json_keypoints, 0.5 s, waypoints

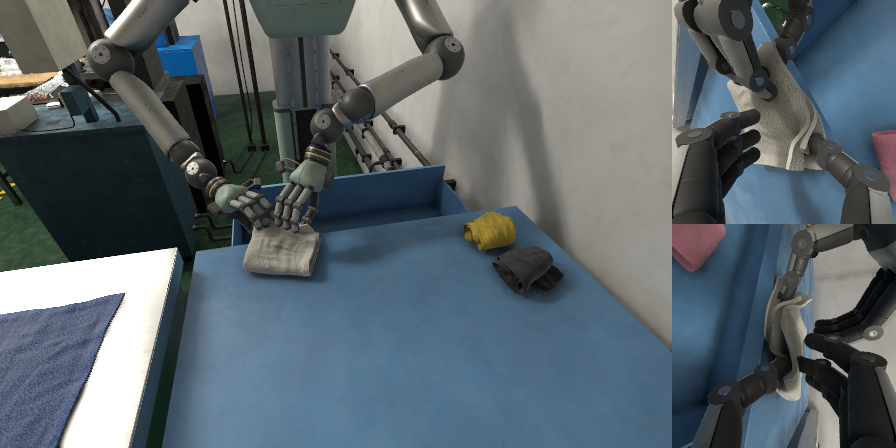R 546 -184 872, 74 61 -29, 23 18 96, 3, tips 0 -3 140, 23 30 147, 0 17 143, -23 30 147. L 569 -108 889, 47 -43 -77, -57 52 -64, 49, tips 0 34 145, 23 -33 146, 0 -32 146, -23 -33 146. Base. Camera 1197 -132 1378, -77 14 -62, 20 98 -2
{"right": {"points": [456.9, -256.9, 907.3, 543.0, -186.1, 861.4, 548.3, -182.1, 883.1], "thumb": [0.0, -3.1, 140.4], "index": [23.0, 30.0, 147.1], "middle": [0.0, 17.3, 142.7], "ring": [-23.0, 30.1, 146.9]}, "left": {"points": [512.0, -57.1, 981.3, 549.1, -90.4, 866.8, 588.5, -126.3, 911.0], "thumb": [0.0, 34.4, 144.8], "index": [23.0, -33.0, 146.4], "middle": [0.0, -32.5, 146.4], "ring": [-23.0, -32.5, 146.3]}, "base": [0.0, 0.0, 0.000]}

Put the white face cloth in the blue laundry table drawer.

{"right": {"points": [457.0, -256.9, 907.3, 543.4, -185.9, 862.6, 548.0, -182.3, 881.9], "thumb": [0.0, 6.7, 134.4], "index": [23.0, 30.3, 146.9], "middle": [0.0, 4.3, 137.7], "ring": [-23.0, 30.4, 146.7]}, "left": {"points": [510.1, -56.0, 979.0, 550.3, -92.0, 867.9, 583.6, -122.4, 905.2], "thumb": [0.0, 28.4, 144.8], "index": [23.0, -26.8, 146.4], "middle": [0.0, -26.3, 146.4], "ring": [-23.0, -27.9, 146.3]}, "base": [0.0, -0.1, 0.000]}
